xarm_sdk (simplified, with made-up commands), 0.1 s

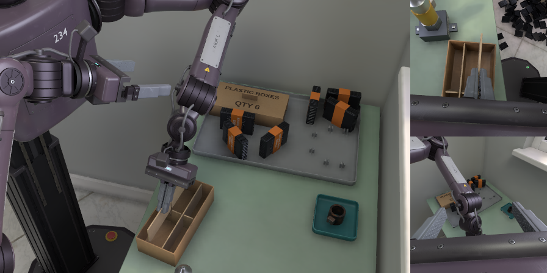R 327 64 478, 29 86 -42, 96 -26 13, 110. L 354 46 108, 10 -54 -84, -99 -17 -1, 2. Base. Camera 832 -454 1052, -40 57 -72, 82 58 0
right.set_servo_cartesian([326.6, 64.5, 478.3, 162.7, -63.8, 90.6])
right.set_gripper_position(850)
left.set_servo_cartesian([354.1, 46.0, 108.0, -179.6, -33.1, -80.6])
left.set_gripper_position(16)
base.move(0.0, 0.0, 0.0)

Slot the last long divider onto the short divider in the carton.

right.set_servo_cartesian([327.2, 64.0, 478.1, 163.0, -63.8, 90.4])
left.set_servo_cartesian([353.9, 45.6, 90.0, -179.7, -33.1, -80.6])
left.set_gripper_position(23)
base.move(0.1, 0.0, 0.0)
